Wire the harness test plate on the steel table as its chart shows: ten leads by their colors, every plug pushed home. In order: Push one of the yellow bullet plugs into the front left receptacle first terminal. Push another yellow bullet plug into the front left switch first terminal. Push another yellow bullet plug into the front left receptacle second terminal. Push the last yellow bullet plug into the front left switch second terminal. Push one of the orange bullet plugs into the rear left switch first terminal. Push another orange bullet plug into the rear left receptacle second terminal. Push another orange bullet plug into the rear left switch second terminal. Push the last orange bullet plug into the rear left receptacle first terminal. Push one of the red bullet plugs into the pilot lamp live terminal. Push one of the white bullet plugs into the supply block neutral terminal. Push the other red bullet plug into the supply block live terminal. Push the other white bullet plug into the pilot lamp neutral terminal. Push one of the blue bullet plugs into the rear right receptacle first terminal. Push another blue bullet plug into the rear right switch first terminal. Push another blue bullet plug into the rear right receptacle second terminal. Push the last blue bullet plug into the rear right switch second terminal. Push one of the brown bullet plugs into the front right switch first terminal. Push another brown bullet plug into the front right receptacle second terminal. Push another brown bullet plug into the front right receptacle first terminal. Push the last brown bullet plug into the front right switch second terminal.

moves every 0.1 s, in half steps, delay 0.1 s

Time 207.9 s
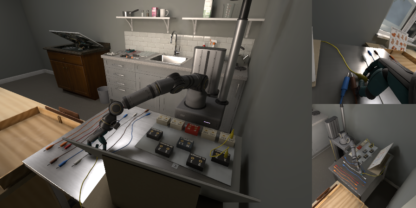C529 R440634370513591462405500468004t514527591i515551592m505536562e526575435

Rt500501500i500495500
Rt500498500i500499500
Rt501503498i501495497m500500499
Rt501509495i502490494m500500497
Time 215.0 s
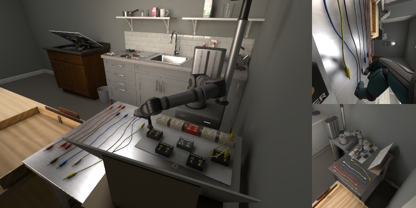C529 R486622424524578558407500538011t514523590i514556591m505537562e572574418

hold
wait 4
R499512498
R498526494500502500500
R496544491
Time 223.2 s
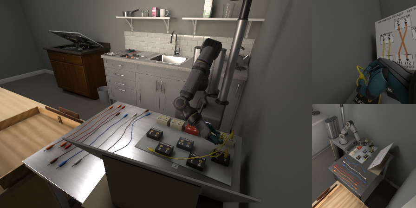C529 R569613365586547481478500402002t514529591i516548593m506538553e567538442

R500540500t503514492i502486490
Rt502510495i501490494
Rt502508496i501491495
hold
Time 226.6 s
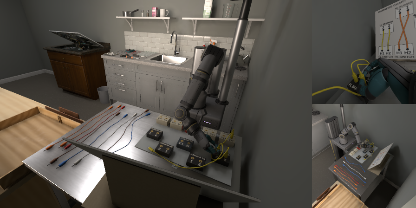C529 R568621365584551482478500402002t514528591i516548593m506538553e568541438

hold
hold
hold
R500502500500500503500
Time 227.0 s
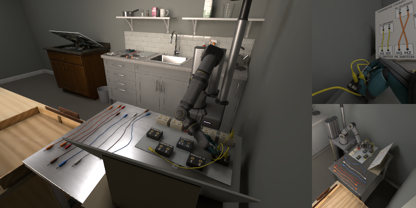C529 R568621365584551482478500402002t514528591i516548593m506538553e568541438

R499504498501500504500t500510495i501490494
R499506498501500509500
R499506498503500510500t501511494i502489493
R500508500500500510500t501513493i503487491
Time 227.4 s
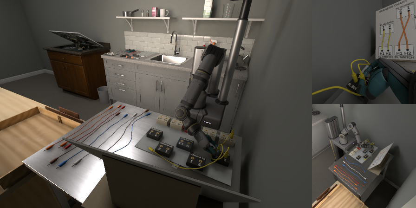C529 R568621365582555482478500402002t514528591i515548592m506538553e569541438

R498508501496500508500t501515492i503485490
R498510501494500505500t502517491i504484489
R498508501492500503500t502519489i504482487
R498508501491500501500t502521487i504481485
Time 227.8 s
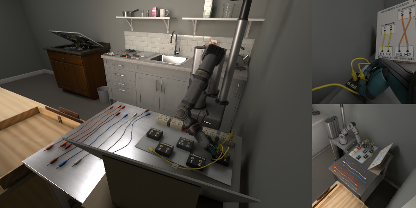C529 R568622365580556480478496402002t515528591i515548592m506538553e569541438

R498508501491500501500
R497510500491500501500
R498510501492500503500
R500512500492500503500
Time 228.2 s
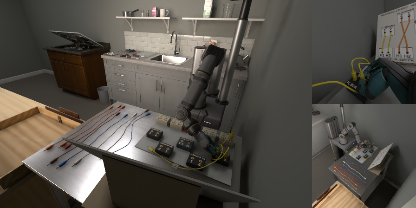C529 R568623365580556477479491403002t516528591i516548592m506538553e569542438

R500512500492500503500
R500514500491500501500
R500514500491500501500
R500516500491500501500
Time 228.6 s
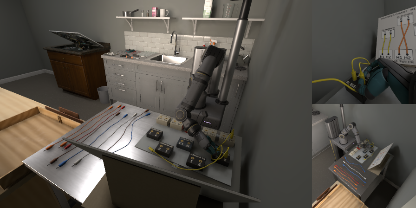C529 R568623365579556474479486403002t517528591i516547592m506538553e568542437

R498516501492500503500
R498516501492500503500
R498514501494500502500
R500512503
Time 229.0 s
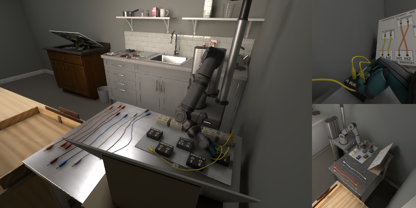C529 R568624365578555472479481404001t518529591i516547592m506538553e568544436

hold
R498514501500500500500
hold
hold
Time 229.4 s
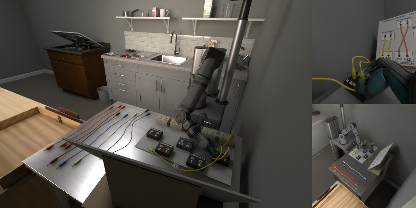C529 R568625365578555471479480404001t518529591i516548592m506538553e568544435

hold
R500506500t500519487i504481487
R500500500t499514492i503487492m500499502
Rt497503497i500499497m500500505
R498500501t496495500i499508500m500498507
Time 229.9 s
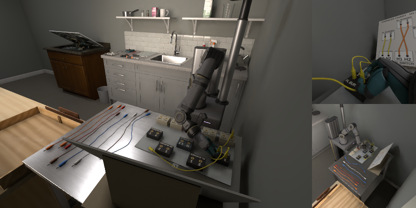C529 R568625365578555472479480404001t519529591i515548591m506537555e568544436

Rt496493500i499509500
R497500500t496492501i499509501m500500502
Rt496493501i500504501m500501503
Ri500501500
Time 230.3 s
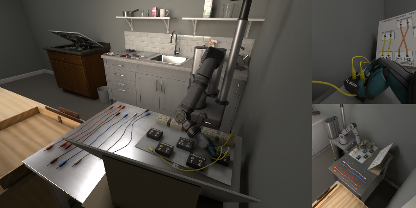C529 R568624365578555472479481404012t516522591i514557591m506536560e568543436

Rt496497500i500499500
hold
Rt498500500
hold
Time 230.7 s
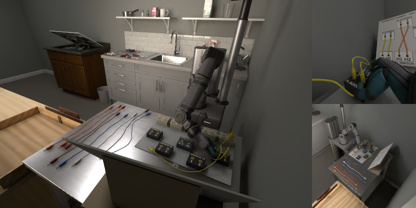C529 R568624365578555472479481404014t514520591i514557591m506537562e568543436

Rt498501499
R490494503t498501500
R474482509t498502500
R456458514t498502500
R442432519502502503500t501501500
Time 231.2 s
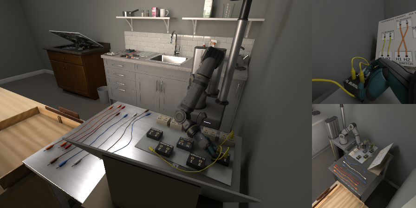C529 R566623365578555472479481404013t512521591i514557591m506537562e567542437

R432422519507506510500t502501500
R424432518515510521500
R408452517524518537500
R387472517535526551500e513464559
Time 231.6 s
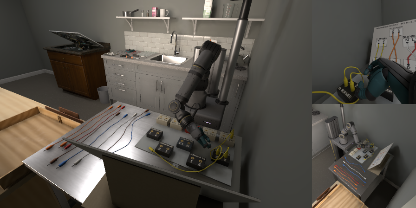C529 R555612368573562472477484404012t514522591i514557591m506537562e566535447

R362484521544534564500
R343490522551538574500
R332492520553542580500
R326494519554542582500e538516470
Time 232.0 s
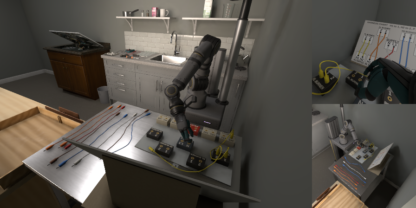C529 R533611372543588480464496407012t514523591i514557591m506537562e568532453

R336496515549540578500e550536437
R353504512544536572500
R381520509538528559500
R413540509528522546500
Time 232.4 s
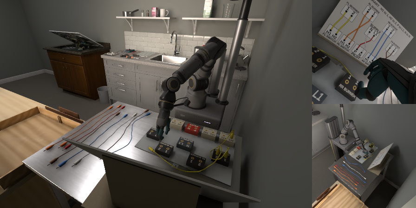C529 R504612375497600503443501418012t514523591i514557591m506537562e575538442

R443550507519514530500
R471548504
R487534502
hold
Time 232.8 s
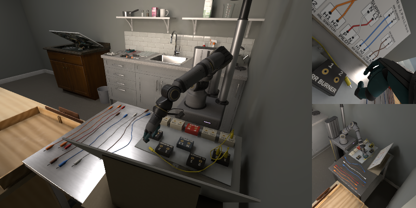C529 R496618376485598511438500421012t514523591i514557591m506537562e577545435

hold
R500502500
hold
hold
hold
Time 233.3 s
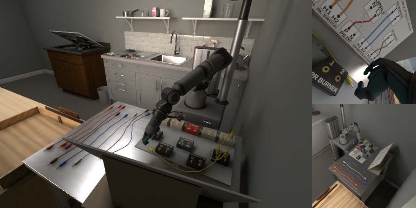C529 R496620376484598512438499421012t514523591i514557591m506537562e577545435

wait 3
R488496514
R477494526
R468490538
R468490541
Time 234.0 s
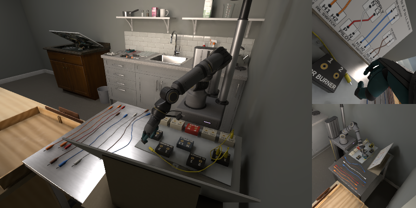C529 R493619380484598511438499421012t514523591i514557591m506537562e575543436

R477492529
R486496518
hold
hold
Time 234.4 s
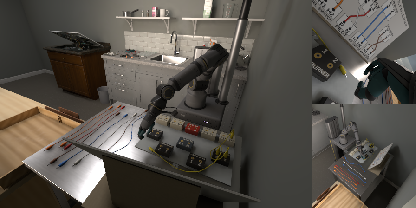C529 R491618383485598511438499421012t514523591i514557591m506537562e573541438

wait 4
R505506494507492510500
R513516488512482521500
R525530477522470538500
R532540469529460551500
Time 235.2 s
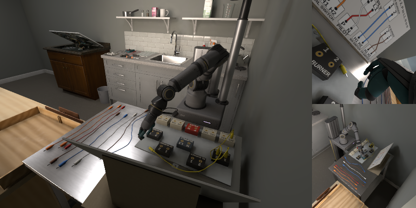C529 R492619382478596514442499418012t514523591i514557591m506537562e575542437

R537550466531456557500
R534554468529458553500
R524550478520470538500
R512544489t500502500i500497500
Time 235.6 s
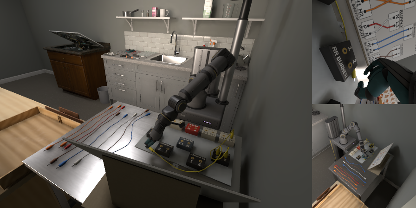C529 R497628377445581520465499406012t514523591i514557591m506537562e582548433

R503532498t500504500i500495500
R498520501
Rt500503500i500495500
R500504500t500501500i500499500
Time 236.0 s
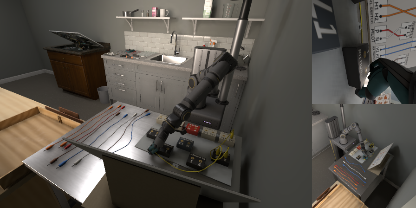C529 R497631376442579520467500405007t514526591i515553592m506537562e582549432

Rt501503498i501495498m500500499
Rt501508495i502490494m500500497
Rt502513493i503486492
Rt501511494m500500497
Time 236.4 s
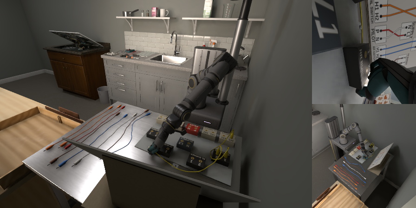C529 R497632376442579520467500406003t515528589i515551590m506537560e582549432

Rt501512495i502487494m500500497
R501502502
Ri501487494m500500497
hold
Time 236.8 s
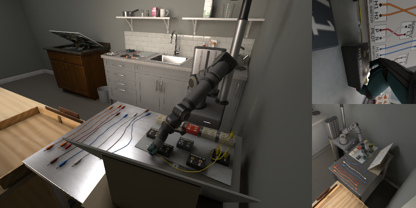C529 R496631376442579520467499406000t515531588i520549590m506537556e582549432

Rm500500498
Rt502510495m500500498
hold
hold
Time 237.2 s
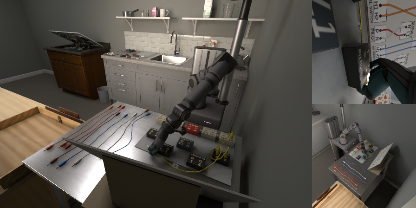C529 R497631376442579520467499406000t515530589i517549591m506537554e582549432

Ri501487493m500501499
hold
hold
hold
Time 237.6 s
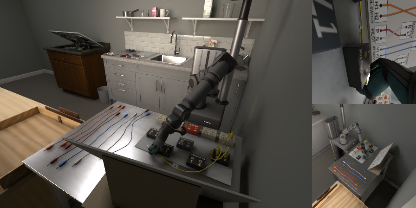C529 R497631376442579520467499406000t516530589i515549591m506538553e582549432

hold
R501500502
R501488502
R500468500
R500428500
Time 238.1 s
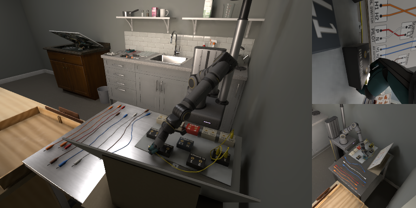C529 R497630376442579520467500406001t516530589i515549591m506538553e582549432

R502388499e541482530
R508350501501498494500t500505498i502490494m500500499e543472543
R520332503501496487500t500504499i502493496e536464553
R543342508500492473500t500506498i502491495e520452565
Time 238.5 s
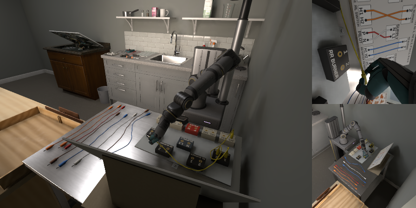C529 R499607376444581519469501405002t515528590i516548591m506538552e588545438

R567368514500490458500t501509496i502491495
R597410521500486441500t501511494i502490493
R623448527499480424500t502512493i502489493
R648476534501476408500
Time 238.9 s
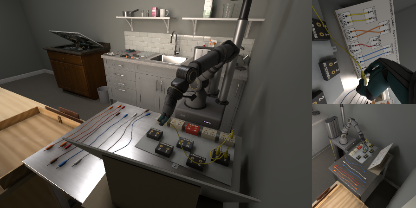C529 R512593378465593516476508403001t515529589i516547590m506538552e587535451

R666490536500472397500t502514494i503488494
R677496537499470390500e429460573
R682498537500470387500
R685500537500470387500
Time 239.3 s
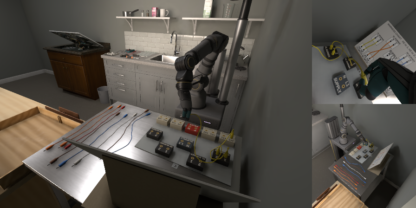C529 R541593384518597514499515401001t515529590i516547590m506538552e577528464

R682500537501470388500
R669500533498472395500
R653504528498476405500
R625516523498480422500
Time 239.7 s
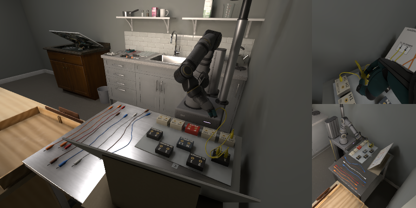C529 R573592390569569522524508403001t515529590i516547591m506538552e573527464

R599534518500484438500
R567562514501490457500e534534421
R540586508500494473500e535544411
R519602506t502510495i502491495e529552410
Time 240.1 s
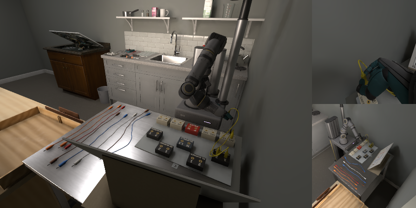C529 R585601393582551527531502405001t515529590i516547591m506538552e578532453

R507604503500500493500t502508496i502493497e519554417
R501586502t502510495i502491496e512546435
R498562501t502511494i501490494
R498534501t502513493i500488492
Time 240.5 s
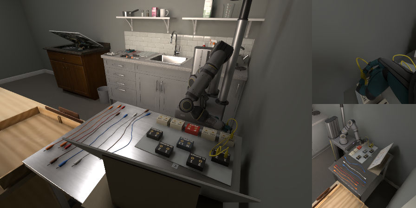C529 R585615393583549527531501405001t514529590i517547591m506538552e580540442

Rt503512494i500489493
Rt502507497i500494497
Rt502506498i500495498
hold
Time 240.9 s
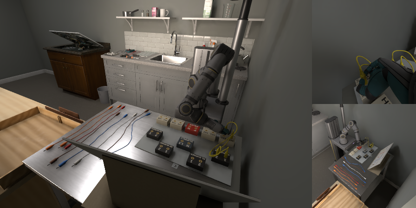C529 R585616393583549527531501405002t515529590i515548591m506538552e580541440

hold
hold
hold
hold
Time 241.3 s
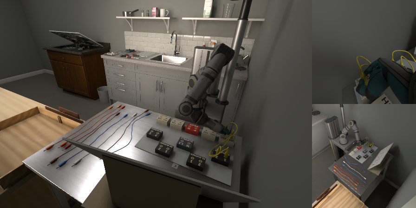C529 R585616393583549527531501405002t515528591i515548591m506538552e580541440

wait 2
R500506497500500503500
R501512494
R501514494
R499514496498500501500
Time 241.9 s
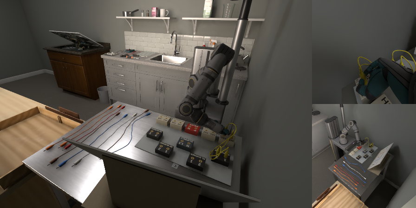C529 R586617393582550527531501405002t515528591i515548591m506538552e581541439

R497510500
R498508501
R497506502
Rt501508496i501494497
